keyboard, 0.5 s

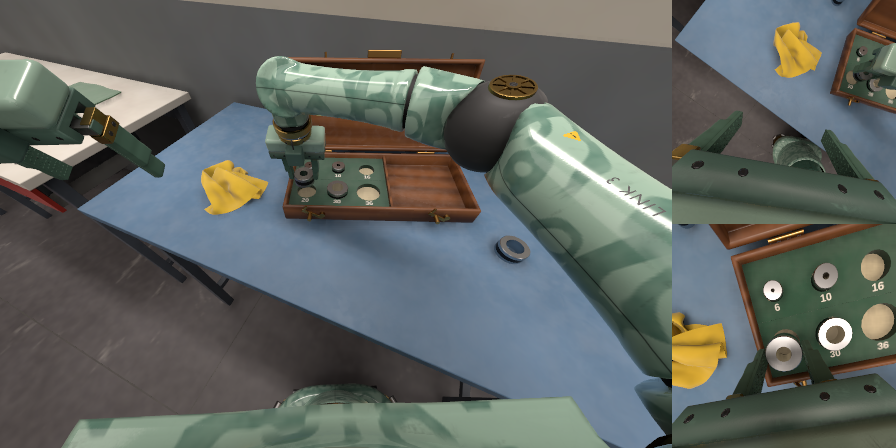R -77 354 420, 1 98 20, 100 0 -4, 47. L -291 182 228, -1 94 34, 100 0 4, 110. Base. Camera 444, 0 80 60, 100 0 0

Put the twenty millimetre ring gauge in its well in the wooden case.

R> f2 x10
